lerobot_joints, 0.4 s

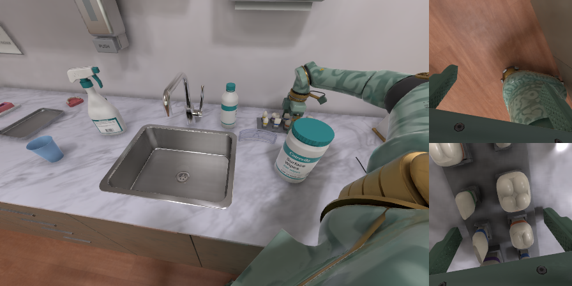R joints 112 85 -113 72 -112 92 -85, 423 -647 23, 0 0 -100, -69 72 0, 110. L joints 62 74 -60 125 109 -106 83, 406 336 6, 0 0 -100, 0 -100 0, 110. Torso joints 220. Base. Head -38 45. Camera 183 -50 456, 56 -43 -71, -61 -79 0
{"right_j1.pos": 112.3, "right_j2.pos": 85.2, "right_j3.pos": -112.9, "right_j4.pos": 71.8, "right_j5.pos": -112.0, "right_j6.pos": 91.6, "right_j7.pos": -85.2, "right_grip.pos": 100, "left_j1.pos": 61.7, "left_j2.pos": 73.9, "left_j3.pos": -60.1, "left_j4.pos": 125.5, "left_j5.pos": 108.6, "left_j6.pos": -106.0, "left_j7.pos": 82.6, "left_grip.pos": 100, "t1.pos": 220.3, "forward.pos": 0.0, "left.pos": 0.0, "turn_left.pos": 0.0, "pan.pos": -37.9, "tilt.pos": 45.1}

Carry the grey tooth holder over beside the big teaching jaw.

{"right_j1.pos": 110.6, "right_j2.pos": 84.7, "right_j3.pos": -113.3, "right_j4.pos": 71.1, "right_j5.pos": -110.2, "right_j6.pos": 89.1, "right_j7.pos": -84.5, "right_grip.pos": 100, "left_j1.pos": 61.7, "left_j2.pos": 73.9, "left_j3.pos": -60.1, "left_j4.pos": 125.5, "left_j5.pos": 108.6, "left_j6.pos": -106.0, "left_j7.pos": 82.6, "left_grip.pos": 100, "t1.pos": 220.3, "forward.pos": 0.0, "left.pos": -0.1, "turn_left.pos": 0.0, "pan.pos": -37.8, "tilt.pos": 45.1}
